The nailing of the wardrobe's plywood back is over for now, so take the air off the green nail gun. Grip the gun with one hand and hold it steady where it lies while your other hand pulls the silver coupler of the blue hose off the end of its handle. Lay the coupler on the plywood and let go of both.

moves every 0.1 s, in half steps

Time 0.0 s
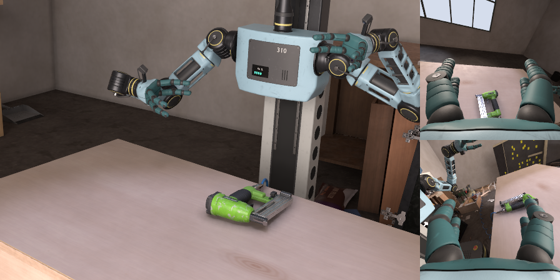C519 R479626707586507450451532419112t519434631i519566631m481566631r481434631e467647797 L586574649424507436436479574112t519566631i519434631m481434631r481566631e671626715

R500498503 L500498503
hold
hold
R501500501
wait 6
L501500501e492508494
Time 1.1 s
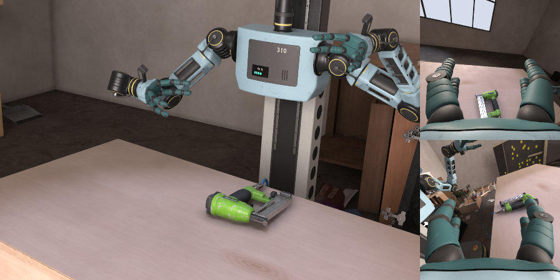C519 R479626707586507450451532419112t519434631i519566631m481566631r481434631e467647797 L586575649424507436436479574112t519566631i519434631m481434631r481566631e671626715

Le481522485
Le467536476
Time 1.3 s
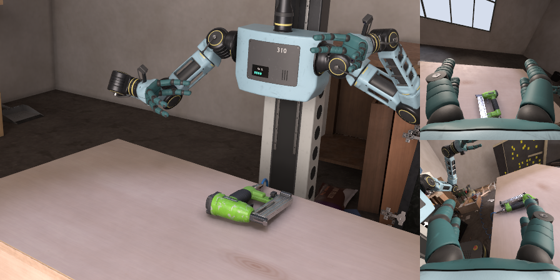C519 R479626707586507450451532419112t519434631i519566631m481566631r481434631e467647797 L586575649424507436436479574112t519566631i519434631m481434631r481566631e670627714

Le456542470
Le447544467
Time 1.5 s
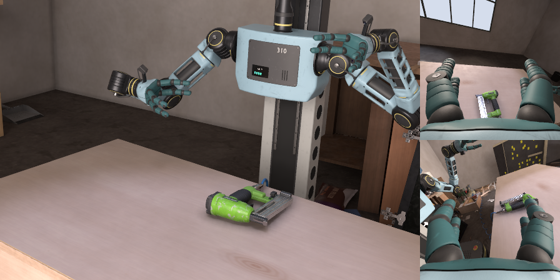C519 R479626707586507450451532419112t519434631i519566631m481566631r481434631e467647797 L586575649424507436436479574112t519566631i519434631m481434631r481566631e666631712

R503500500t500508500i500492500m500492500r500508500 L496500501t500492500i500508500m500508500r500491500e449538469
R514504492503502500500t500512500i500488500m500488500r500512500 L487508498501500499500t500488500i500512500m500512500r500488500e465522478
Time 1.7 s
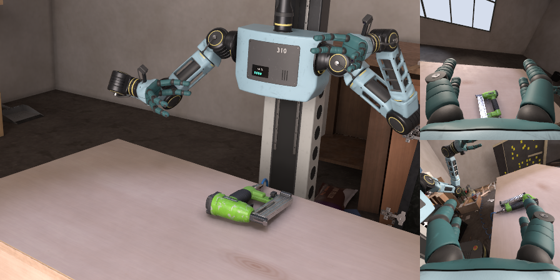C519 R479626707586507450451532419106t519439632i519562632m481562632r481438632e467647797 L586575649424507436436479574107t519561631i519438631m481438631r481561631e662635709

R532510478507506502500t500511500i500489500m500489500r500511500 L475520494504500496500t500489500i500512500m500512500r500489500e485504487
R559518458513512505500t500511499i500490499m500490499r500510499 L454542483510500490500t500489500i500511500m500511500r500489500
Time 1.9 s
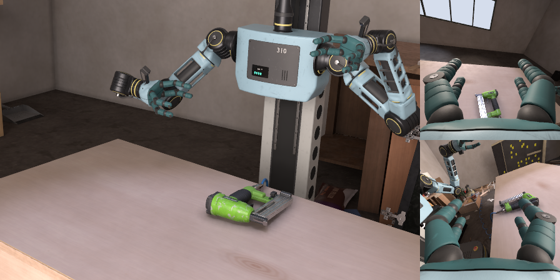C519 R482627704585509449449534421092t519447631i519554632m481554632r481446632e467648797 L584577648424509436436479573092t519554631i519446631m481446631r481554631e660636708

R582526441517518506500t500511499i500489500m500489500r500511500 L437560477516500488500t500489500i500511500m500511500r500489500
R597532431521522508500t500511493i500489496m500489496r500511496 L424574472517500486500t500489500i500511500m500511500r500489500
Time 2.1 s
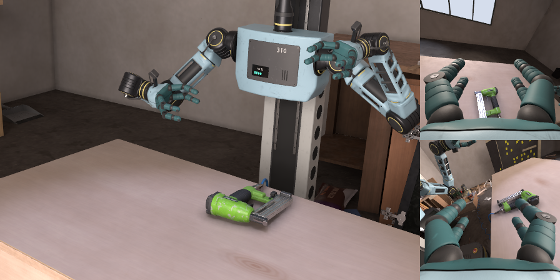C519 R489630699582513445444537426078t519454630i519548631m481548631r481452631e469649796 L578582646424515436435478572078t519546631i519452631m481452631r481548631e661633707

R602534428524524508500t500514486i500488489m500488489r500512489 L422578472519500485500t500489500i500511500m500511500r500489500
R604536427524526508500t500516483i500484483m500484483r500516483 L421580475519500482500t500499500i500501500m500501500r500499500
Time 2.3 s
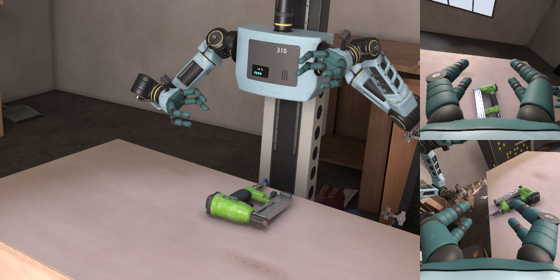C519 R495632694579518442440540431065t519461624i519542628m481542628r481458628e471650795 L572588644425520437434477572068t519541631i519457631m481457631r481543631e661630705

R604538427525526509500t500512486i500486484m500486484r500514484 L423582477519500482500t500488498i500519498m500519498r500481498
R602540428528528509500t500505494i500489488m500489488r500511488 L427586478522500482500t500496500i500504500m500504500r500496500
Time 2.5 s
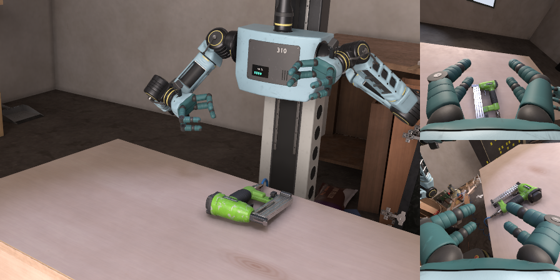C519 R504636687574524438434544439045t519471613i519532617m481532617r481468617e472651792 L566595642426528439433477570062t519539631i519461631m481461631r481539631e661625702

R601542429529530511500t500503497i500496495m500496495r500504495 L428588480522500482500t500498500
R597544433531532509500i500497497m500497497r500503497 L430590481523500481500i500497500m500497500r500503500
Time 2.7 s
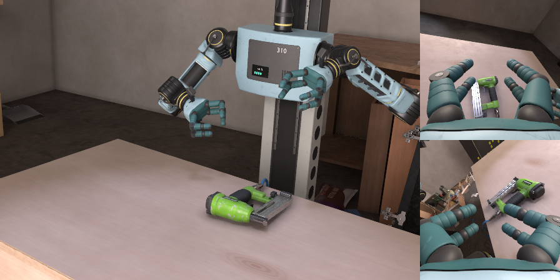C519 R513640681569532435429547448038t519473611i519527612m481527612r481473612e474651788 L560602639428536441431475568055t519535631i519465631m481465631r481535631e659623698

R591546439531532509500t500503498i500496499m500496499r500504499 L430590484523500481500
R584548446532532511500t500500499i500499499m500499499r500501499 L431592488525500479500
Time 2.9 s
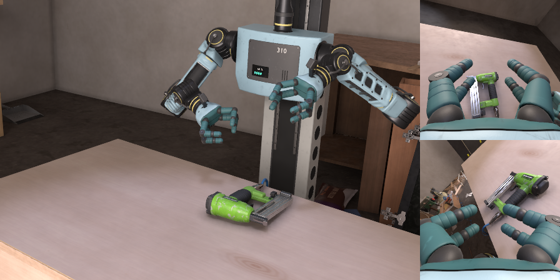C519 R522645674560542432422550462034t519475610i519525611m481525611r481475611e477650783 L552612637431545444430474566057t519536631i519464631m481464631r481537631e653625695

R575548451531532512500 L431594491526500478500
R568548458531532512500 L435596495526500475500
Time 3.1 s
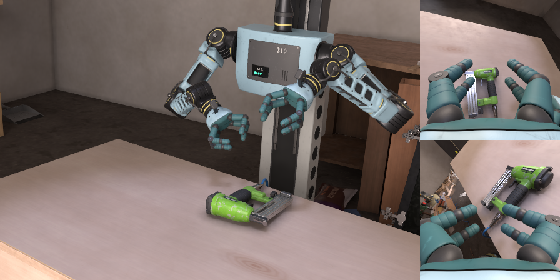C519 R529650670552551431417550474035t519474610i519526611m481526611r481474611e480650778 L547621636434554448428474564057t519536631i519464631m481464631r481537631e646628692

R562550466532532511500 L439600497526500475500
R553550475532534511500 L445600503529500475500
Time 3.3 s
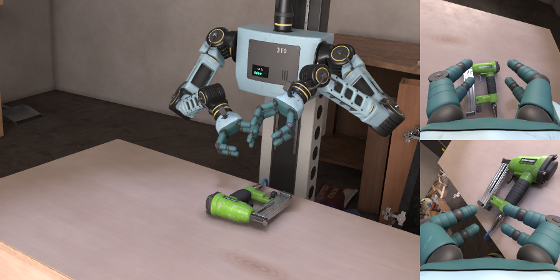C519 R534654667545558432414550486035t519474610i519526611m481526611r481474611e484650773 L542630636438563452426474562057t519536631i519464631m481464631r481537631e639630690

R547552480534534512500 L450600506530500474500
R540552487534532512500 L456596511530498474500
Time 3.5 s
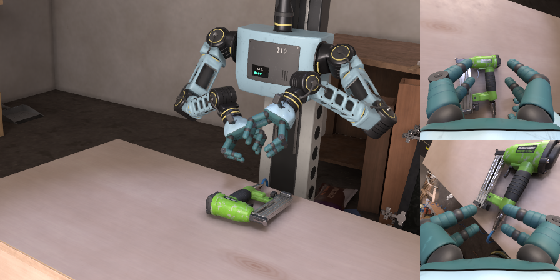C519 R537659665536566435412547499036t519474610i519526611m481526611r481474611e489649769 L538639636443571459424474560057t519536631i519464631m481464631r481537631e633632688

R534550495534532512500 L463592516530498474500
R530550502532532511500 L473586520530498474500
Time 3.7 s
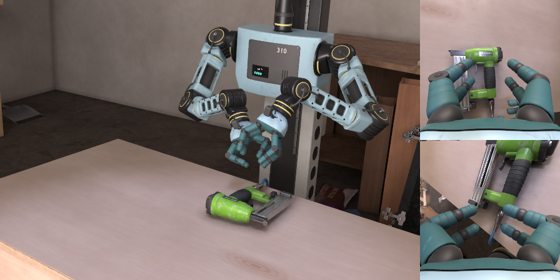C519 R540664664528574439411544512036t519474610i519526611m481526611r481474611e493648765 L535647637449579465422475557057t519536631i519464631m481464631r481537631e627633688

R524550508532532511500 L479582525530500474500
R518550513532532511500 L486578529530500474500
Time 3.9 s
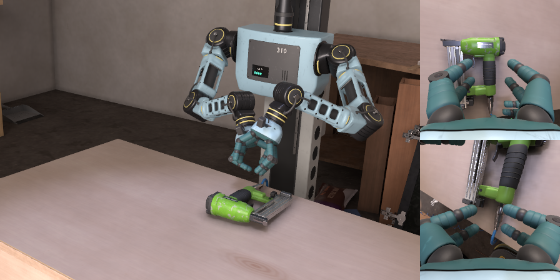C519 R542669665520580444412540524036t519474610i519526611m481526611r481474611e498647763 L533654640456585473420476555057t519536631i519464631m481464631r481537631e622633687

R512548519531530512500 L493572531530500474500
R508544523529528511500 L499560531528500477500
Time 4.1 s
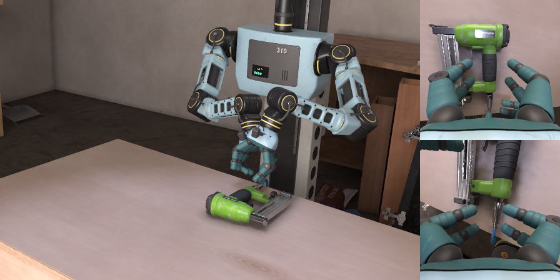C519 R543673667513586450413534536036t519474610i519526611m481526611r481474611e501646761 L533660642462591481418477552057t519536631i519464631m481464631r481537631e618634687

R504536524525524509500 L502550528523500478500
R502526520520518506500 L502534523517500484500
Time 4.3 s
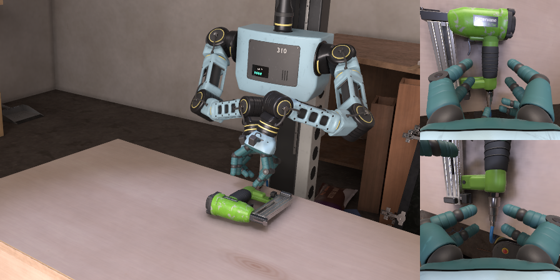C519 R543676669507589456415529544036t519474610i519526611m481526611r481474611e504646759 L533665645468594487417478551057t519536631i519464631m481464631r481537631e616634687

R501518516513512505500 L502520517512500489500
hold
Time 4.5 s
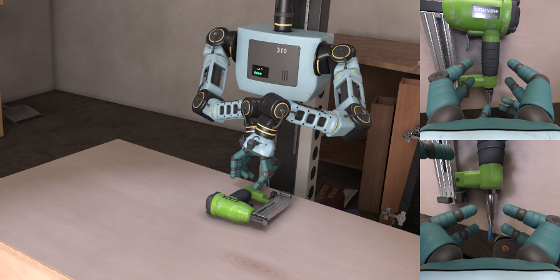C519 R543678670505591458416527547036t519474610i519526611m481526611r481474611e506646759 L533666646470595490416479550057t519536631i519464631m481464631r481537631e614634687

hold
L500500503
hold
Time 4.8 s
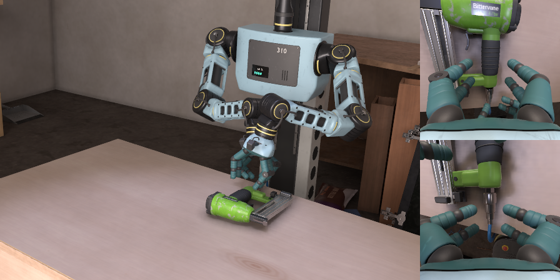C519 R543678670504591459416526548036t519474610i519526611m481526611r481474611e506646759 L533667646471595491416479550057t519536631i519464631m481464631r481537631e614634687

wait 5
R500498503 L500498503
L500496503
hold
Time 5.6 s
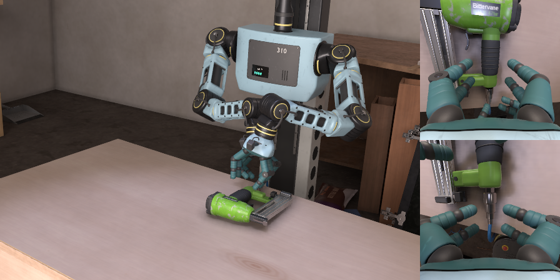C519 R543678670504591459416526548036t519474610i519526611m481526611r481474611e506646759 L533667646471595491416479550057t519536631i519464631m481464631r481537631e614634687

R500498503
L500498503
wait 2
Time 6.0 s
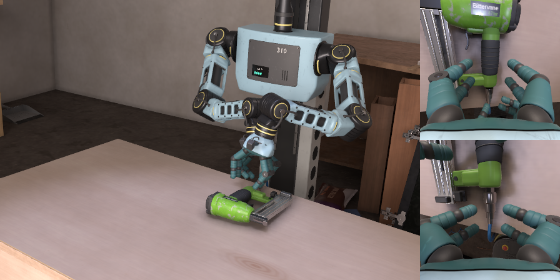C519 R543678670504591459416526548036t519474610i519526611m481526611r481474611e506646759 L533667646471595491416479550057t519536631i519464631m481464631r481537631e614634687

R497500497 L496508501
R496504490 L492520500
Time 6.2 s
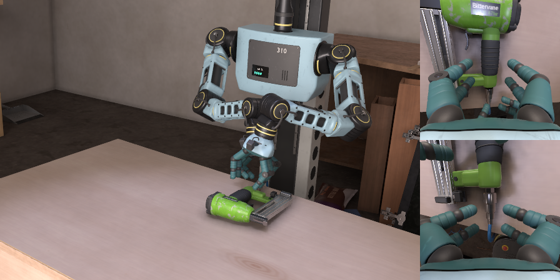C519 R543678670504591459416526548036t519474610i519526611m481526611r481474611e506646759 L533667646471595491416479550057t519536631i519464631m481464631r481537631e614634687

R495512483 L486536497
R495518480 L483546497e486506505
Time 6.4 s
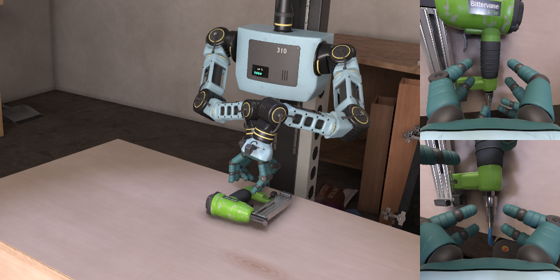C519 R542680668504591459416526548036t519474610i519526611m481526611r481474611e506645758 L532671646471595491416479550057t519536631i519464631m481464631r481537631e613635688

R496520482 L483546497e486506505
R496518487 L487540498e487506504
